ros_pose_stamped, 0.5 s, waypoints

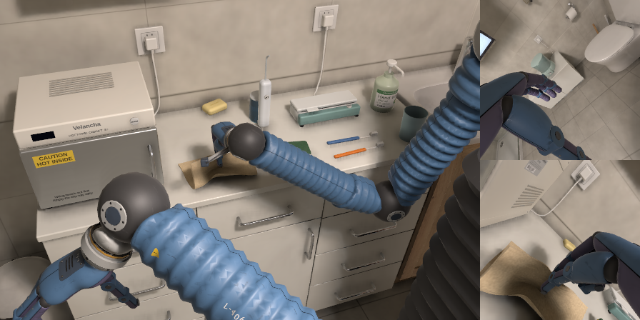R 561 -551 64, 2 -34 -94, 4 -94 34, 0, tips 16 24 145, 16 41 142, 6 36 77, -9 33 63. L 908 -34 246, 0 0 -100, -100 0 0, 116, tips 15 27 139, 23 -111 142, 6 -111 142, -11 -112 137. Camera 808 390 858, -24 -73 -64, -95 31 1
right_pose: {position: {x: 0.5611, y: -0.5512, z: 0.0635}, orientation: {x: 0.985, y: 0.022, z: 0.007, w: 0.173}}
right_gripper: {position: 0.0000}
right_thumb: {thumb_x: 0.0162, thumb_y: 0.0243, thumb_z: 0.1451}
right_index: {index_x: 0.0155, index_y: 0.0412, index_z: 0.1419}
right_middle: {middle_x: 0.0063, middle_y: 0.0363, middle_z: 0.0769}
right_ring: {ring_x: -0.0088, ring_y: 0.0326, ring_z: 0.0627}
left_pose: {position: {x: 0.9076, y: -0.0338, z: 0.2461}, orientation: {x: -0.707, y: 0.707, z: 0.002, w: 0.000}}
left_gripper: {position: 0.1162}
left_thumb: {thumb_x: 0.0151, thumb_y: 0.0268, thumb_z: 0.1388}
left_index: {index_x: 0.0230, index_y: -0.1108, index_z: 0.1422}
left_middle: {middle_x: 0.0060, middle_y: -0.1108, middle_z: 0.1421}
left_ring: {ring_x: -0.0105, ring_y: -0.1115, ring_z: 0.1375}

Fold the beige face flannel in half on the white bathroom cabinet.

right_pose: {position: {x: 0.5632, y: -0.5990, z: 0.0489}, orientation: {x: 1.000, y: 0.023, z: 0.002, w: -0.016}}
right_thumb: {thumb_x: 0.0181, thumb_y: 0.0707, thumb_z: 0.1367}
right_index: {index_x: 0.0243, index_y: 0.0043, index_z: 0.1146}
right_middle: {middle_x: 0.0063, middle_y: 0.0366, middle_z: 0.0712}
right_ring: {ring_x: -0.0089, ring_y: 0.0357, ring_z: 0.0576}
left_pose: {position: {x: 0.9075, y: -0.0336, z: 0.2465}, orientation: {x: -0.707, y: 0.707, z: 0.001, w: 0.000}}
